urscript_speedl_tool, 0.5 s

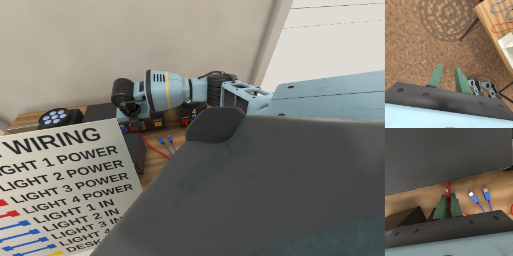R -224 486 441, -4 98 19, 97 0 24, 11. L -464 233 -461, -29 94 18, 54 0 84, 30. Base. Head -58 48. Camera 565, 0 74 67, 100 0 0

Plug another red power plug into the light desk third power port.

speedl(in_tool([0.003, -0.072, 0.061, 0.00, 0.00, 0.00]), a=5) # right
rq_move(255) # right
speedl(in_tool([0.000, 0.000, 0.000, 0.00, 0.00, 0.00]), a=5) # left
rq_move(185) # left
set_base([0.000, 0.000, 0.000])
set_head([0.00, 0.00])
